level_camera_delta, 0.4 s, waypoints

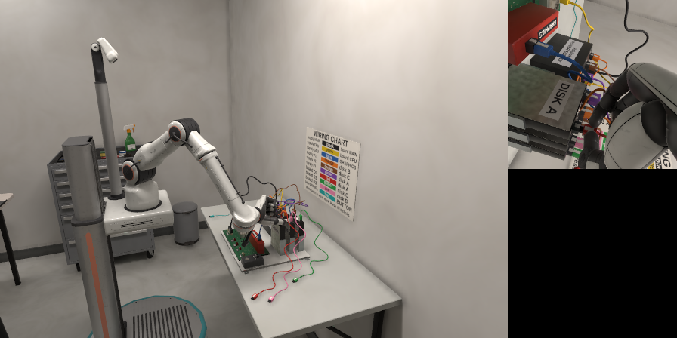R 125 628 1293, 86 37 36, -36 -8 93, 0, tips 24 50 155, 26 80 157, 9 64 89, -15 61 79, -31 59 72. Base. Camera 814, 0 29 96, 100 1 0

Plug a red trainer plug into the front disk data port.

R501512500504500503500t503518491i504482489m500500500r500500500l501500500 B500500500
